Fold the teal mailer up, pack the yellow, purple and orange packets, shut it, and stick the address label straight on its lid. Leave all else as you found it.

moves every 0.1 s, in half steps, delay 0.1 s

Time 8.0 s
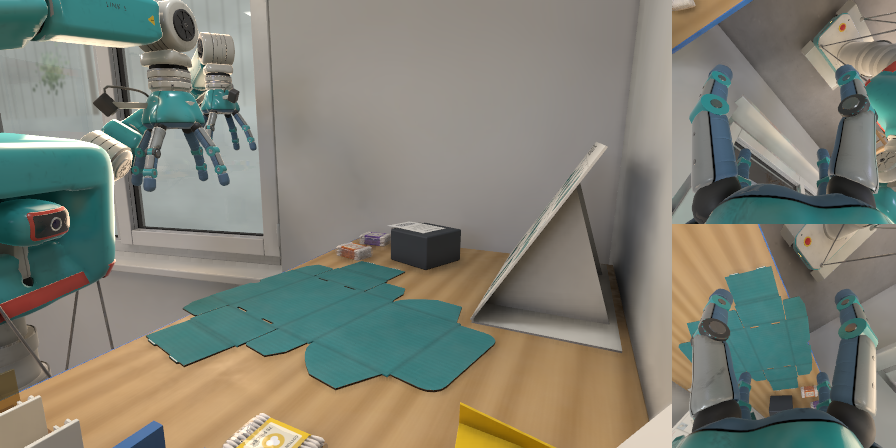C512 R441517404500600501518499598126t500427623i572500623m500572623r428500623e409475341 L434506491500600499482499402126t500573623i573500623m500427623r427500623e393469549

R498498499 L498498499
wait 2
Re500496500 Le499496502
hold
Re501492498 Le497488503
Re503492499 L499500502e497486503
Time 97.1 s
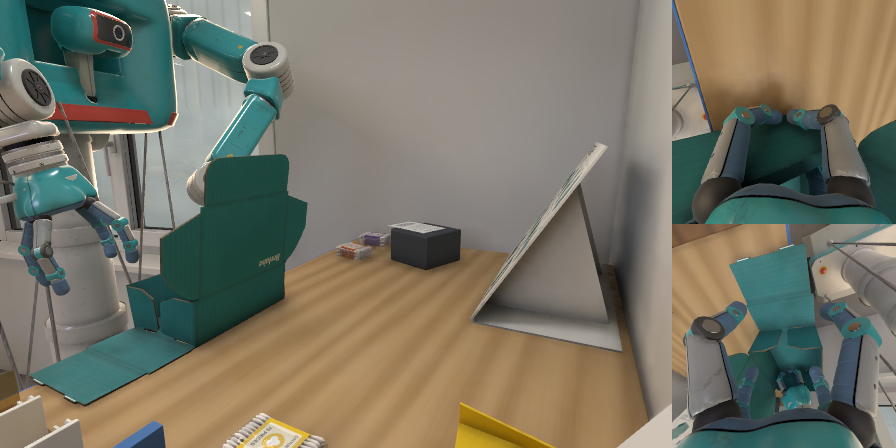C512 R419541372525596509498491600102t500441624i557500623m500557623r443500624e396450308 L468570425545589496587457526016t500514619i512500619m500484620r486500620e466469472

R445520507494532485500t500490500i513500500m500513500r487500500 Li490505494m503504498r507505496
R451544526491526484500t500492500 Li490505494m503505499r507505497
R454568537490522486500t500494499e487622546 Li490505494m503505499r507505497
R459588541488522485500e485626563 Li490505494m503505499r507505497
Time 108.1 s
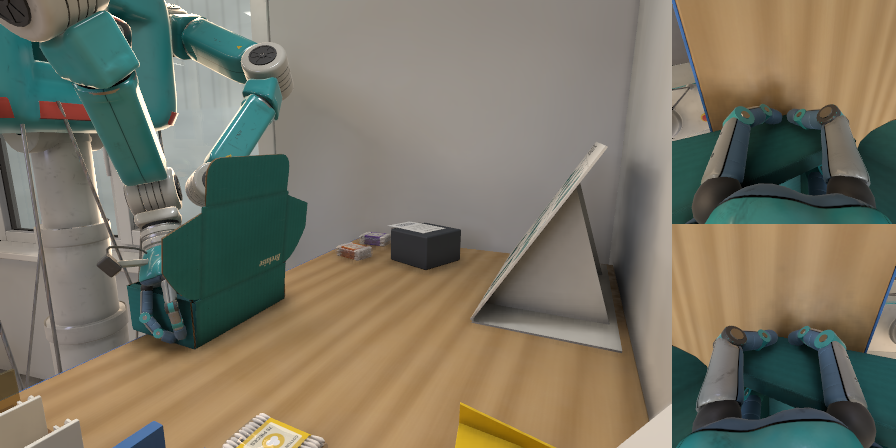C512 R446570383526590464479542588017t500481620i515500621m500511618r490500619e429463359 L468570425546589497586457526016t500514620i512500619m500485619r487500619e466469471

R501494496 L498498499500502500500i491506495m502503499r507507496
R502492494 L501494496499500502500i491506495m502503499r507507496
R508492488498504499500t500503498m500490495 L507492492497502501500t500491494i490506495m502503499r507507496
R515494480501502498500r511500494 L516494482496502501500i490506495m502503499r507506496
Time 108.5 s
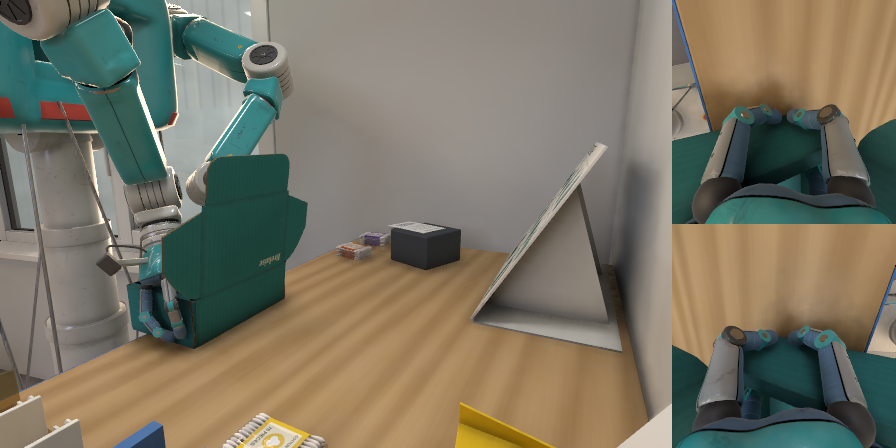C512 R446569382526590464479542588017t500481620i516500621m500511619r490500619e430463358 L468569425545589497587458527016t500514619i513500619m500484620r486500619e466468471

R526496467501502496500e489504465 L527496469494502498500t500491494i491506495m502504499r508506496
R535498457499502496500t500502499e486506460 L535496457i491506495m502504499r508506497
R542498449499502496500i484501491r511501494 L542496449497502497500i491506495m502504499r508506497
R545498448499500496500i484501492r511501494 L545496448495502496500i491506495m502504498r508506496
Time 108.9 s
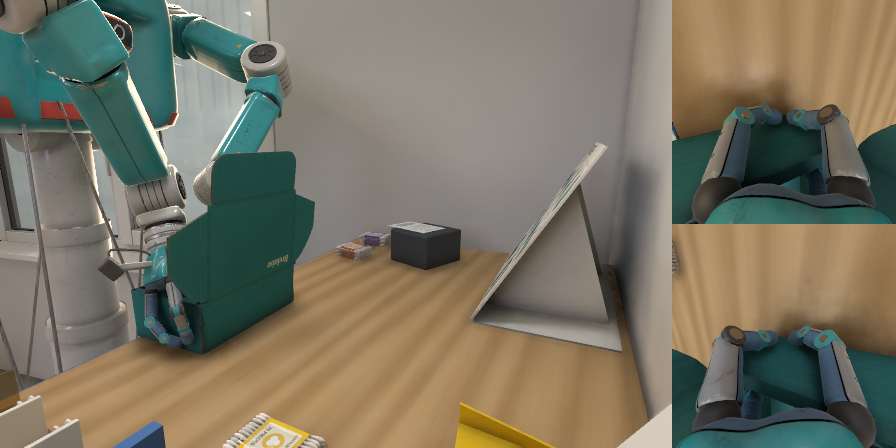C512 R451569376528589464481542589016t500481619i516500621m500511619r490500619e428463352 L474569419545589494587458527016t500513619i512500619m500484620r486500620e465468470

R542496451499500496500i484501492r511501494 L542498451495502496500t500491495i491506495m502504498r508506496
R533498458i484501492r511501494 L535498459497502497500i491506495m502504498r508506496
R525498470499502497500i484501491r511501494 L525498470497502497500i491506495m502504498r508506496
R515498482499502497500i484501491e493506489 L515498482t500493496i493506496m502503499r506506497
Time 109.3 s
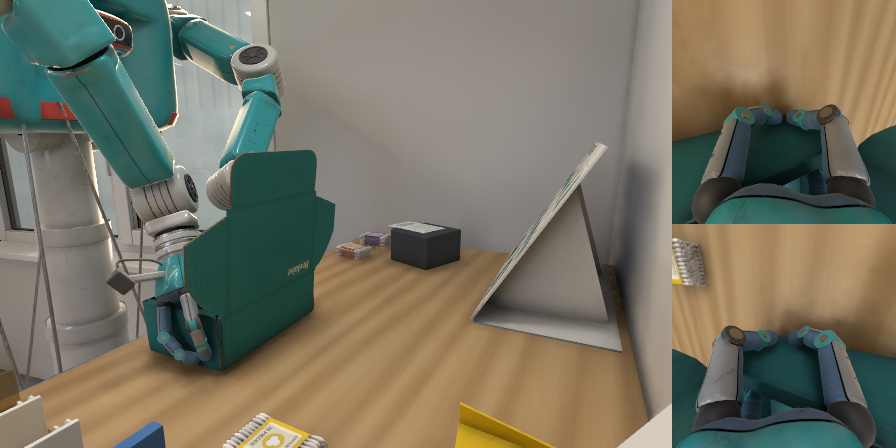C512 R460568365530588465481542589016t500481619i516500621m500511619r490500619e427461347 L483569408545589491587458527016t500513619i512500619m500484620r486500620e461471465

Ri484501491r511501493 Li492506496m502504498r507506496
Ri484501492r511501494 Lt500492495i491506495m502505497r508506495
Ri484501492r511501494 Li491506495m501506497r508506495
Ri484501492r511501494 Li491506495m501505497r508506495
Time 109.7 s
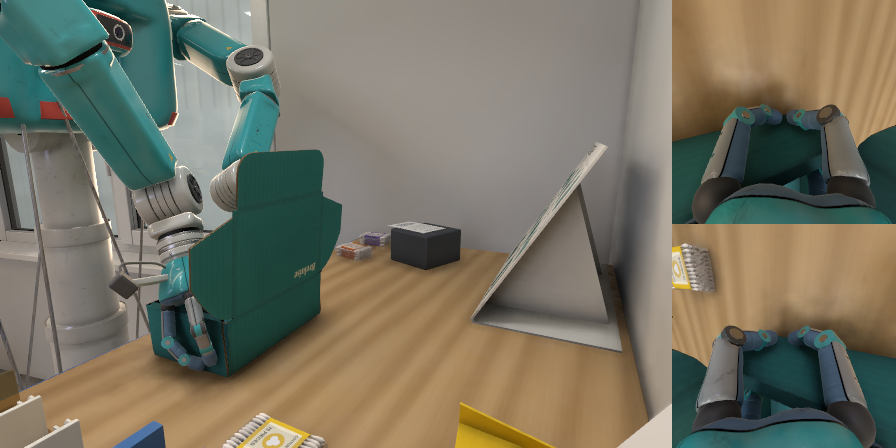C512 R462568363531588464482542589016t500481619i515500621m500511619r490500619e426462345 L485569406546589491587458527016t500513619i512500619m500484620r486500620e460471464

R501500498501500498500t500499500i487501494m500494497r508501496 L498500499497500497500t500497498i496505498m501502499r505505498
R501500498502498494500t500497501i490501495m500496498r505501497 L497498501492500497500t500499499i498505499m501500500r502505499
R499500496503496491500t500497501i492501496m500498499r503501498 L497498501490500499500t500499500i500504500m501498501r501504500
R497502495505494491500t500497501i494500497m500500501r501500499 L496500501488500498500i500504500m501497501r499504501
R497504495505494491500i494500498m500501501r501500500 L496500501488500498500t500499500i500503500m501498501r498503501
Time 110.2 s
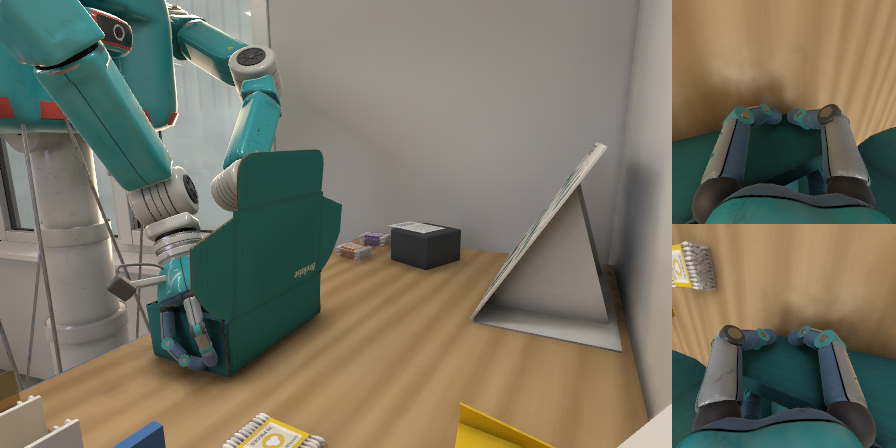C512 R462568363534588466482542589019t500479620i516500621m500511619r490500619e425462344 L485568406545588488587459529017t500514619i513500620m500484620r486500620e461471465

R497510497t500498501i495500498r500500501 Lt500497499i499502500m500503499r501502500
R496516499t500498501m500501500r499500500 L501498498t500498499i499502500r502502499
R494518498i495500498m500501500r499500500 L503498497t500501501i501502501m500499501r501502500
R494518498m500501500 L506498494i501502501r501502500
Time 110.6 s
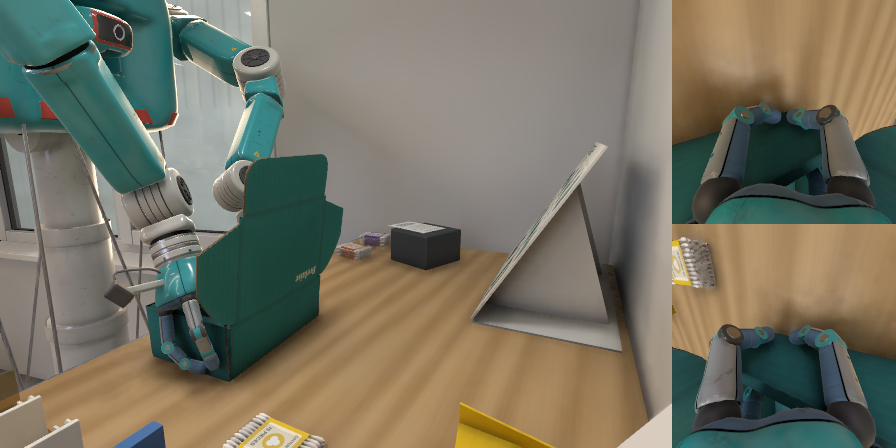C512 R463569362536588469481540590023t500476621i517500622m500512620r489500620e425462343 L484569406545588484587461531017t500513620i514500620m500483621r485500621e462471467

R494518498t500499500m500501500 L511498493i500502501m500499501r501502500
L511500493i499500500m500502499r501502500
L508502494t500499500i498500500m500504499r502502500
L505506497i498500499r502502500
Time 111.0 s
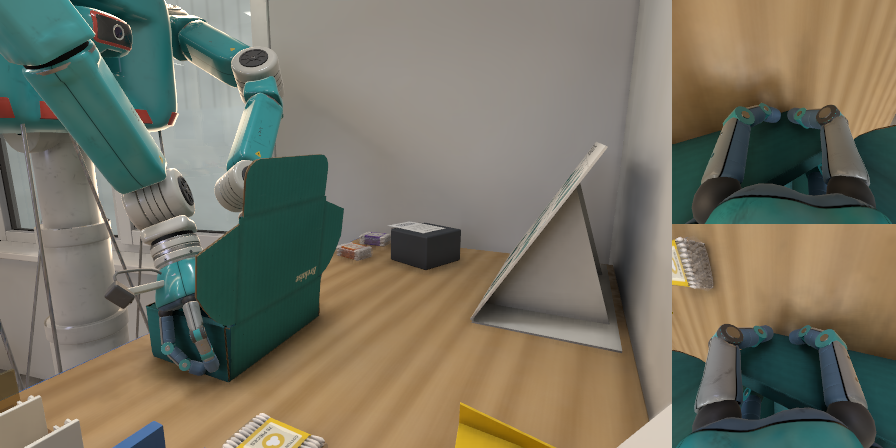C512 R463569362535588469481539590025t500475622i517500622m500513620r488500620e425462343 L486569405546587483587460531019t500515621i514500621m500482622r485500621e461472467

L503510499i498500499r502502499
Rm500501500 L503514499t500499500i498500499r502503499
L503516499r502503500
L503518499r502500499
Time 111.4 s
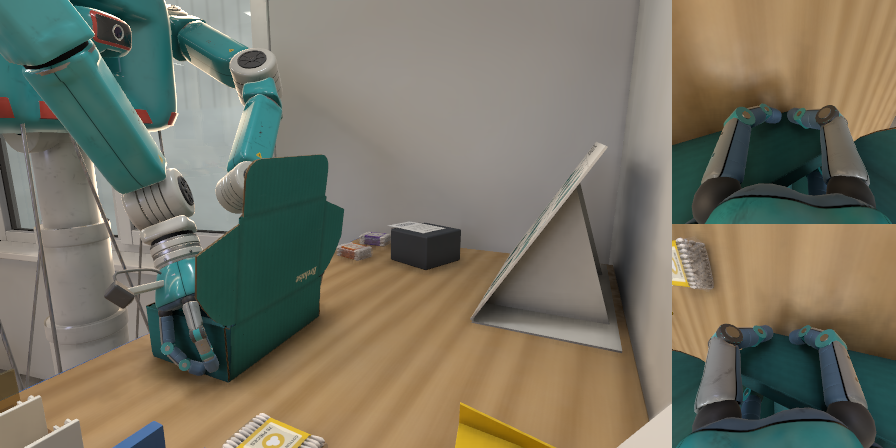C512 R462569362535588469481539590025t500475621i517500622m500514620r488500620e424462343 L486569405545587483587461530017t500514621i513500621m500484621r486500621e461472466

hold
R496516501500496494500
hold
hold
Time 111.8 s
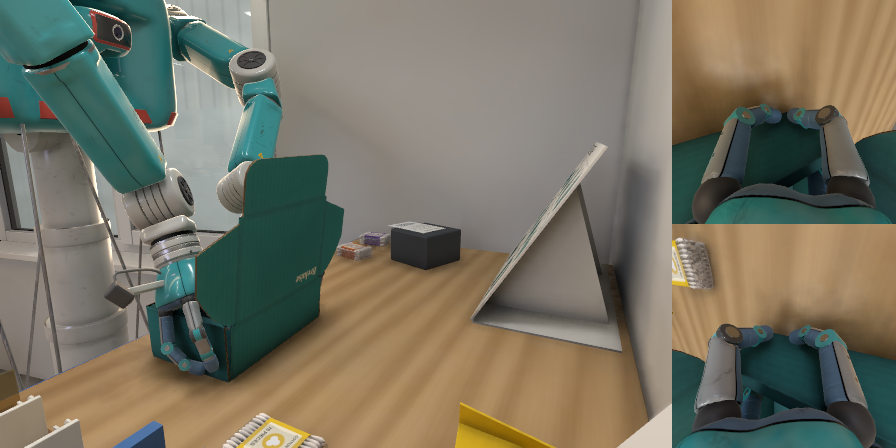C512 R462569362535588469481539590026t500475621i517500622m500514620r488500620e424462343 L486569405544588484587462530016t500515621i513500621m500485621r486500621e461472466

hold
Ri496500499m500500501r499500501 Li499500500r501500500
Lt500499500i499500500m500501500
Lt500501500i501500500m500499500r499500500
hold
hold
Rm500500499
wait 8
Li499500500
Lr501500500
hold
hold
Li499500499
hold
hold
hold
hold
Lr500500499
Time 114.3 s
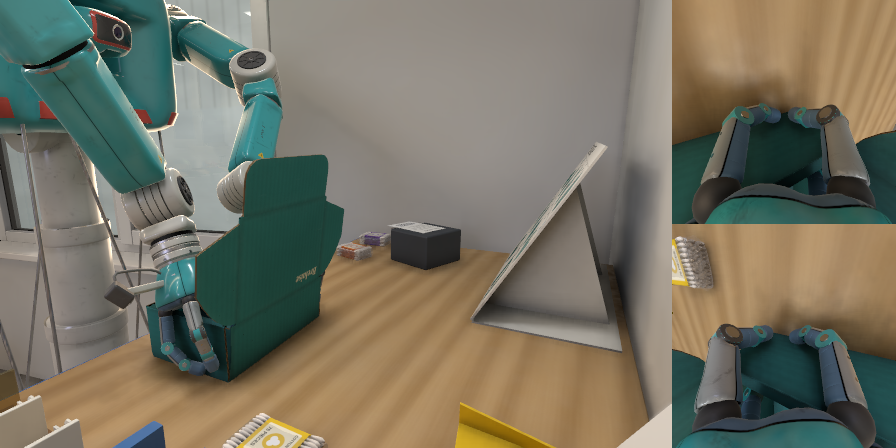C512 R463569362535588469480539590026t500475621i517500622m500514620r487500621e424462343 L486569405544588484588462530019t500516621i514500621m500484621r485500621e461472466

hold
Lt500499500
hold
Lr501500500
Lm500501500
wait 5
Lt500500499i499500500
hold
Lr501500500
Lm500500499
hold
hold
hold
hold
Lt500500501
hold
Lm500501500
Li499500499
Lm500501501
hold
hold
hold
Lt500499499
hold
hold
Li499500500
hold
Lm500500499
hold
hold
hold
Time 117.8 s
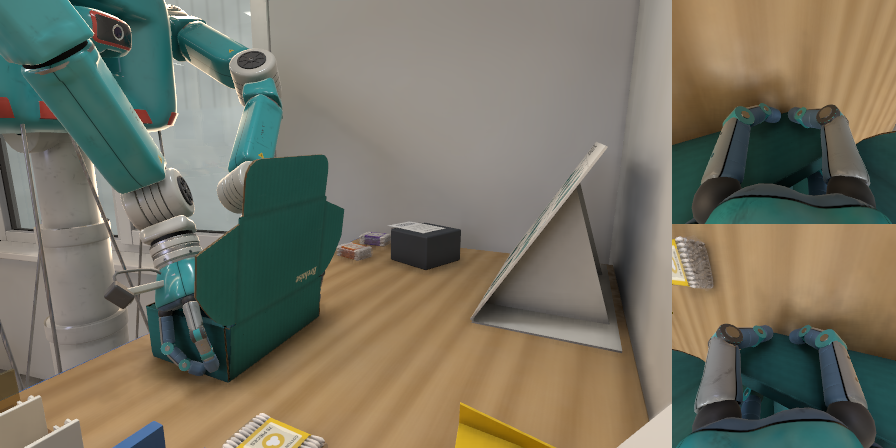C512 R463569362535588469480539590026t500475621i517500622m500514620r487500621e424462343 L486569405544588484588462530018t500516621i514500621m500484621r485500620e461472466

hold
hold
hold
Lr500500499
hold
hold
Lr500500501
hold
hold
Lr501500500
hold
hold
hold
hold
hold
Lm500501500r501500499
hold
hold
Lt500500501
hold
hold
Li499500499
Lt500500499
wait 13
Li499500500
hold
hold
hold
hold
R494502498t500499501i497500499m500502501r499500500 L502500501t500509501i511500501m500490501r490500501e498498493
R494490498t500496501i504500500m500508502r491500501 L502488501t500515502i520500502m500481502r481500502
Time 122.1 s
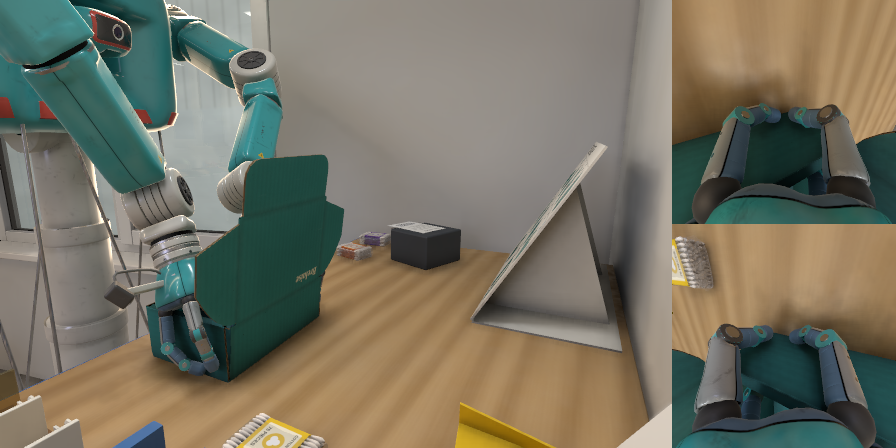C512 R463569362535588469480539590026t500475621i517500622m500514620r487500621e424462343 L486569405544588484588462530019t500516621i514500621m500484621r485500621e461472466

R498488499t500494501i513500501m500516503r483500502 L504486499t500514501i519500501m500478501r481500501
R499488504t500494501i515500501m500516502r482500502 L500488500i511500501m500486501r487500501
Ri512500501 L497494501t500504500i504500501m500491501r492500501
Lm500494501
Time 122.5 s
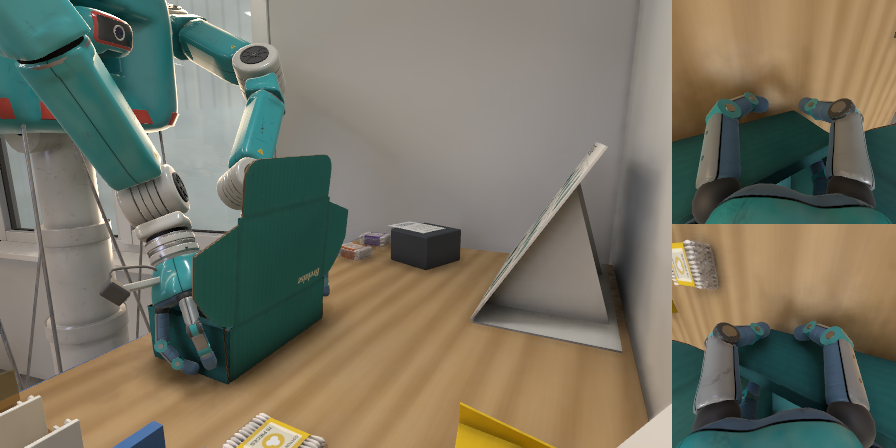C512 R462567362537588469480540590044t500470623i526500623m500527623r474500623e424461341 L487567405546587484587461531051t500531623i532500622m500467622r468500622e462470466

Rt500499500 Lr498500501
Lm500496501
Rm500502500 Lr499500501
hold
Lm500497502
Rm500502501
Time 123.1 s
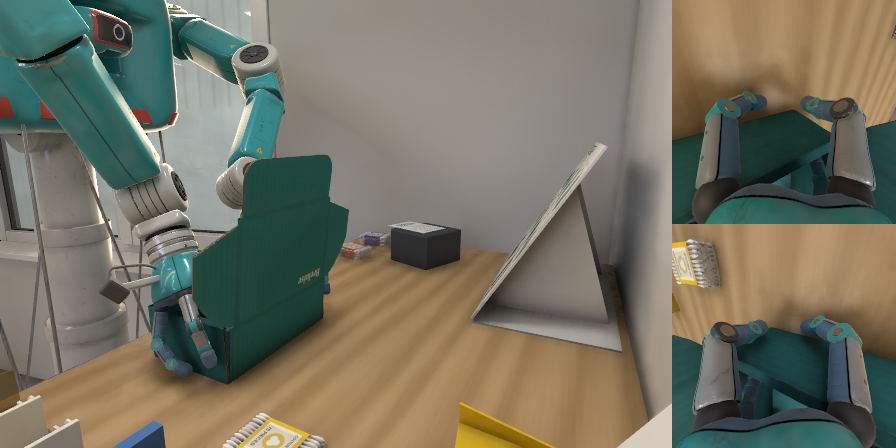C512 R462567362538587469480540590051t500468623i532500623m500532623r467500623e424461341 L486567405546587483586460531054t500532623i533500623m500466623r466500623e462470466

R498496499 L498498499m500498502
R496488501505502504500 L494490498503500505500r500500501
R494474504513502511500 L489478496504502514500r501500500
R489454507523502520500m500500499 L483458501506502527500m500501500
R480440508532500532500m500499500 L478440508509502541500m500503499
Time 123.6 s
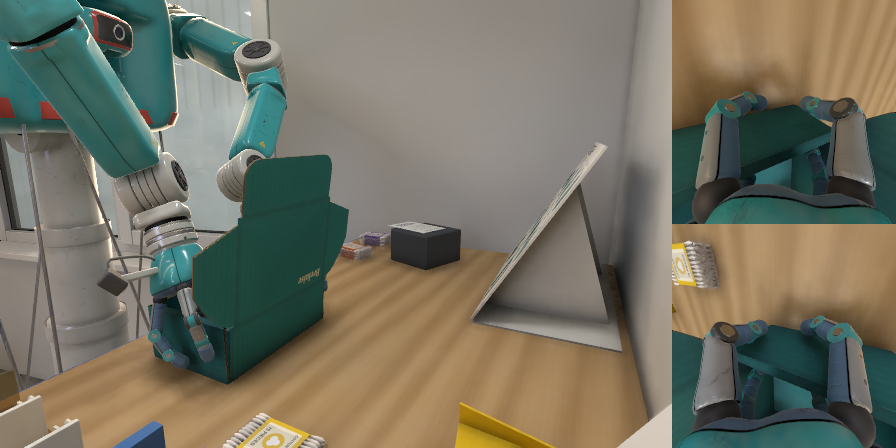C512 R461564363533591475479533592053t500468623i533500623m500534624r467500623e424457339 L485564404539591485589466529055t500533623i533500623m500464625r466500624e463468466

R472434508532500538500m500499500 L476432515516502546500
R466436506528500537500 L475434523519502544500m500502499
R469458492518500527500e489454477 L489456532515500532500
R473482478510500514500e489482482 L507480536509500518500
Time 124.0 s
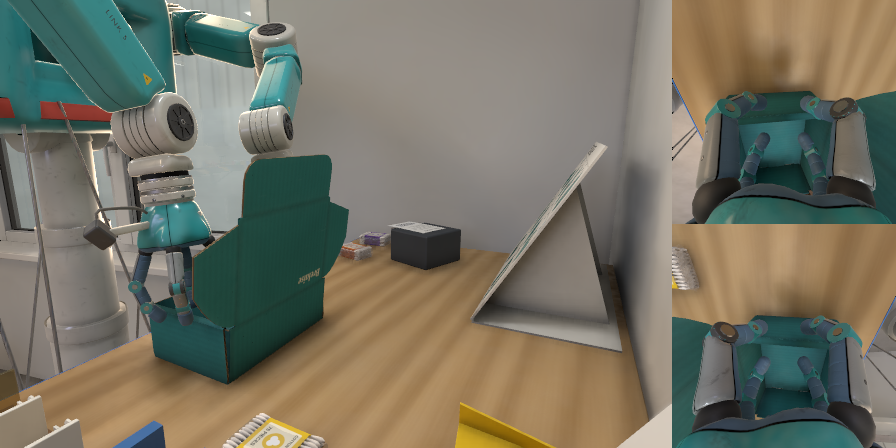C512 R455551364509599495474507596052t500468623i533500623m500533623r467500623e423442332 L479551408509599494596493526052t500533623i533500623m500467623r467500624e470458471

R483506482 L508506526
R492520493 L503520511
R498522499 L499522502
R498522499 L500522500
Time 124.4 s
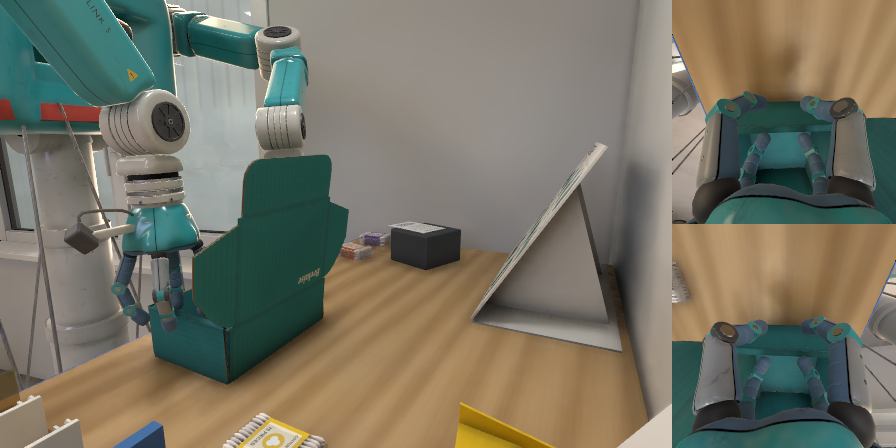C512 R452552362505600498474503596051t500468623i533500623m500531622r467500623e422440330 L481552413504600497597497526051t500533623i533500623m500468622r467500624e472459475

Rm500502501 L502522501
R500518494m500504503 Lm500497503
Rm500505504 Lm500495505
Rm500506505
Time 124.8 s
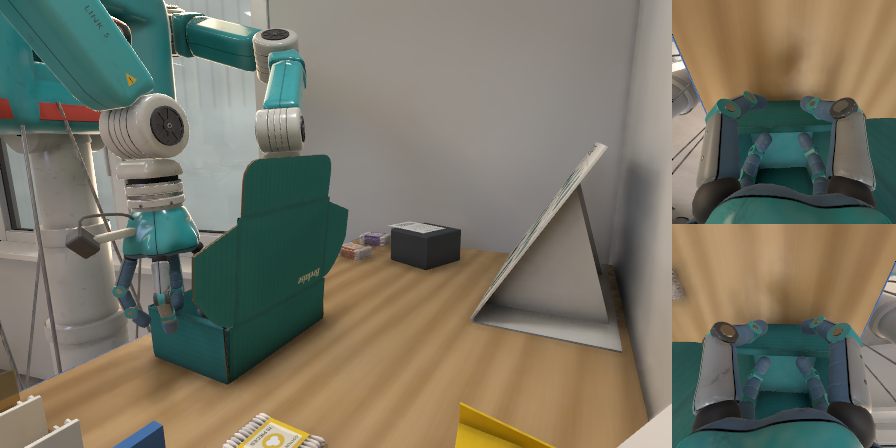C512 R452553363505600499474502596049t500468623i533500623m500529620r467500623e421442330 L480553412503600496597498525049t500533623i533500623m500470620r467500624e471460474

Rm500507505 Lm500494506
Rm500508505 Lm500493506
R501512492m500509505 L508514503m500492506
R501492492m500509505 L506496502m500491506
R498470493496504501500t500497500i503500500m500512505r497500500 L505474504503496497500t500504501i503500500m500487505r497500500e508472503
